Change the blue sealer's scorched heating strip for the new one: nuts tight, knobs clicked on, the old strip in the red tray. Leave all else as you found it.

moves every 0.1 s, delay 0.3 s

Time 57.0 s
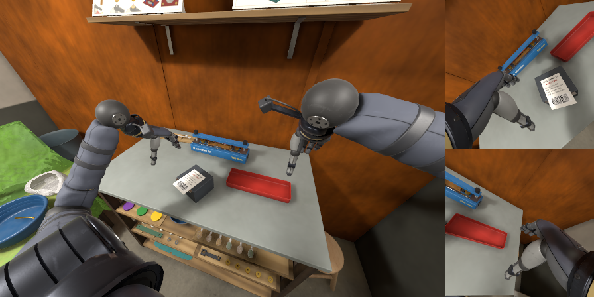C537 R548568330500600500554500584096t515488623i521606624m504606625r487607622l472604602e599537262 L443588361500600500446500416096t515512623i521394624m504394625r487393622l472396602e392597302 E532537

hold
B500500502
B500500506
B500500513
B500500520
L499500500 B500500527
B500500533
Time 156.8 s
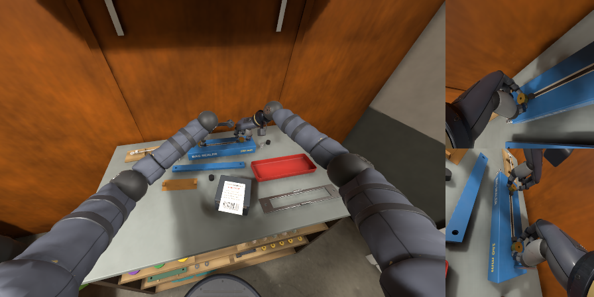C543 R522617395501598520404495528010t517529624i515564625m507544566r490540558l479540553e576575309 L470617387481598498539505408010t514470624i515435625m506456567r490460559l479460553e433589309 E500543

Rt499499500i500502500 Lt500502500i500498500
Rt499498500i500503500 Lt500503500i500497500
Rt499497500i500504500
hold
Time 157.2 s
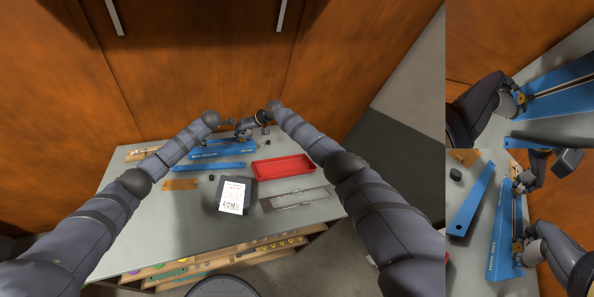C543 R522617395500598520404495526013t517527625i515566625m507543567r490540559l478539553e576575310 L470617387481598498540506409013t514472624i515433625m507456567r491460559l479461554e434589309 E500543

Lt500502500m500500502r500500502l500500502
Ri501502500 Lt501502500r500499504l500500504
Lm500500502
Lm500500502r499499503l501500503
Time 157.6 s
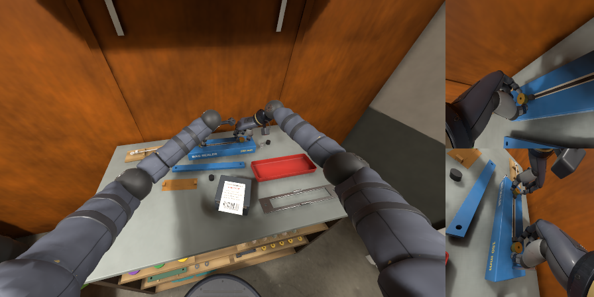C543 R521617395500598520404495526017t516525625i515570625m507544567r490540559l478539553e576575310 L470617387481598497540505409016t514474624i515431625m507456568r491460560l479461554e434588309 E500543

Lm500500502r500500502l500500502
Ri500499500 Lm500500502r500500502
Lm500500502l500500501
Lm500500502
R500500500500505499500 L500500499500505500500m500500502
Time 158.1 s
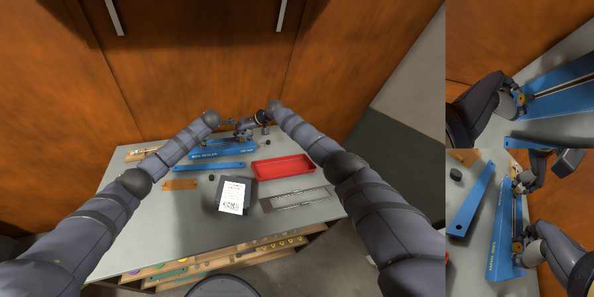C543 R521617395500598520404495526018t516524625i516571625m507544567r490540559l478539553e576575310 L470617387481598497540505409017t515476624i515431625m507457571r490460565l478461559e434588309 E500543

R500500500500520499500 L500500499500519500500m500500502
R499501499500533500500e518507491 L500500499500533500500e466505492
R498500499500539500500m500500502r500500502l500500502e510512492 L499500498500539500500
R498498500500541500500m500500504r500500504 L499499498500541500500
R498499501500543500500i499500500m500500505r500500504 L499500498500543500500
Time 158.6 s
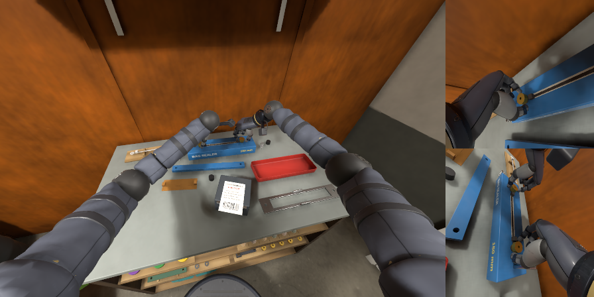C543 R522618395505598519410496544018t516524625i516570625m507544567r490540559l478539553e580576307 L470617387480598501522505403017t515476624i515431625m507457574r490459566l478461560e426590307 E500543

R499499502501545500500t499499500m499500504r500501503l501500502 L499500498500546500500
R499499502501547500500r500500502 L498500499500547499500
R498499502500547500500m500500502r500500502l500500502 L497499500500546499500
R499500502500538500500t499505500i500495500r500500502l500500503 L498499500500537499500t500496500i500505500
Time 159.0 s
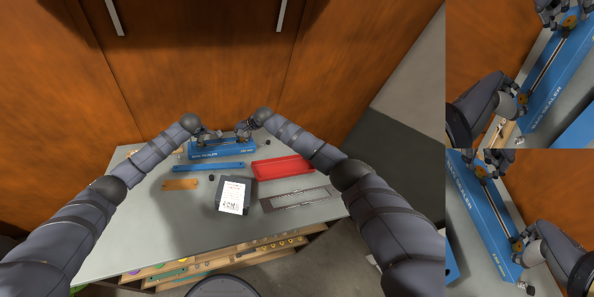C543 R522618395515598513453496588018t516524625i515570625m507543572r490540563l478539555e578579308 L470617387483598512461505408017t515476624i515431625m507457574r490459566l478461560e412590303 E500543

R500500501500520499500t500506500 L500499500500519499500
Ri500495500 L501499500t500496500i500505500
R501500499500500500500t500501500i500499500 Lt500501500i500502499
R501500499500490500500t500507498i501493498m500500499 L501500500500491499500t500494499i501507498m500500499l500500499
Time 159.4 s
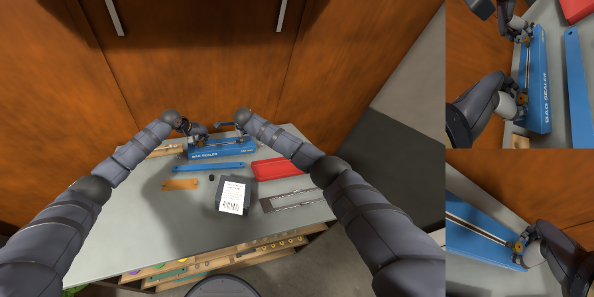C543 R522617395519598503510495599015t515526625i515568625m507543574r490540565l479539559e566579311 L470617387493598519416505445014t515474624i515432626m507457574r490459566l478461560e408587303 E500543

R501500499500472500500t500513496i502486496m500500497r500500497l500500498 L501500500500472500500t501487497i502513497m500500497r500500497l501500497
R501500498500459500500t501517495i503482495l501500497e535501491 L502500500500458500500i502511497
R502500498500453500500m500500497r500500497 L502500501500453500500t502494498i501507498m500500497r500500497l501499497
R502500498500453500500i503483495m500500497r500500497l501501497 L502500501500454500500t502492498i501509498m500500497r500500497l501500498
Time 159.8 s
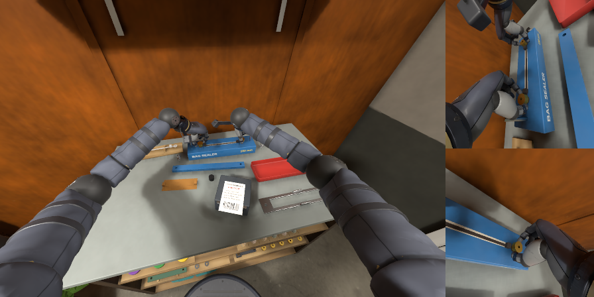C543 R522617395519598505500495600012t515529624i515567625m507543573r490540566l479539559e571579310 L470617387492598518422505438012t514473624i515435625m507457574r490459565l478461559e408588303 E500543

R501500498500456501500m500500497 L502500501500457500500t502490497i501511497m500500497l500500498
R501500499499459501500m500500497r500500497l500500498e506493499 L501499501500459500500t502488497i501512496m500500497r500500497l500500498
R502500499500460501500m500500497r500500497l500500498 L501500501500459501500t503486497i502514496m500500497l500500498
R501500500500460501500 L501500501500460501500t502485496i502515495m500500497r500499497l500499498
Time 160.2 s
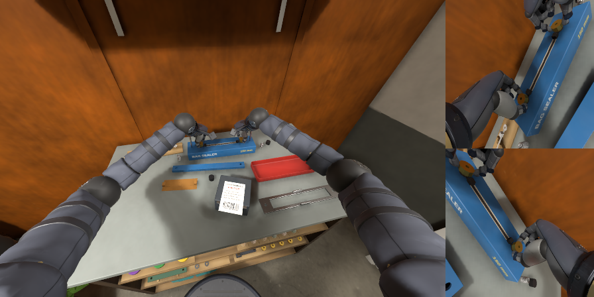C543 R522618395513598516438496578010t515530624i516566625m507543569r490540561l479540555e581579307 L470617387483598509477505403011t514472624i515435625m507456569r490460561l479460555e418590305 E500543

R501499499500470501500m500500497r499501498l500501498 L501499500500471500500t503484495i503516495m500500497l500499498
R500500499500486500500i502484495 L501500500499487500500t502485496i502515496
R499500499500497499500t500507498i501492498m500500499r500500499 Lt501493498i501507498m500500499
Rt499500500i501500500m500500502r501499501l500499501 Lt501500500i499500500m500500502r500501501l500501501
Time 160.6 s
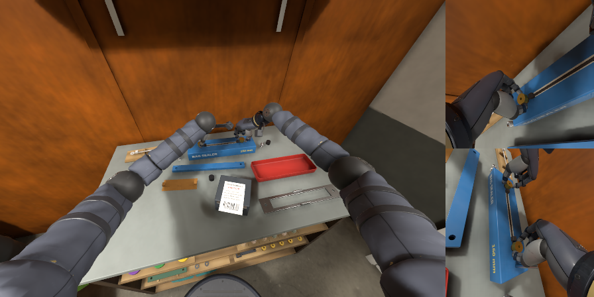C543 R522617395501598520405495532010t515529624i516566625m507543566r491540558l479540553e576576309 L470617387481598499535506406011t515472624i515435625m507456566r491459558l479460553e433589309 E500543

R499500499500511500500t500499500i501502500 L500500499500511500500t500502500i500499500m500500502e487500499
R499500499500527500500t500498500i501503500r500500501 L500500498500527500500t500503500i500498500
R499500499500536499500t500498500i500503500 L499500497500536500500
R498500500500539500500i500502500 L499499498500539500500
